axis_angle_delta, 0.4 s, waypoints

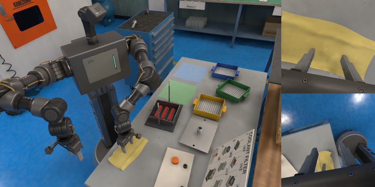R 500 -330 242, 0 1 -100, -89 -45 0, 51. L 454 -59 36, -1 0 -100, 45 -89 0, 64. Base. Camera 1153 -276 1041, -69 34 -64, 51 86 -9

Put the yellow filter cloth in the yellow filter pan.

right position: 0.0 0.0 0.0; rotation: -0.88 0.27 -0.38 0.1
left position: 0.0 -0.2 -2.3; rotation: -0.47 -0.88 -0.03 0.2
base: 0.0 0.0 0.0
